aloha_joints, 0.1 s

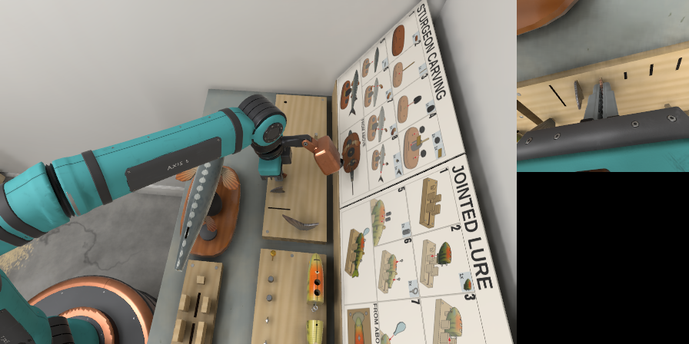R joints 23 13 90 -8 68 42, 752 -321 905, 9 -17 -98, 89 46 0, 3. Base. Camera 390 -524 1645, 40 30 -87, 56 -83 -3
[0.398, 0.231, 1.568, -0.135, 1.190, 0.731, 0.03, 0.000, 0.000, 0.000]

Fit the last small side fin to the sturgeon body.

[0.397, 0.232, 1.569, -0.140, 1.190, 0.733, 0.00, 0.000, 0.000, 0.000]
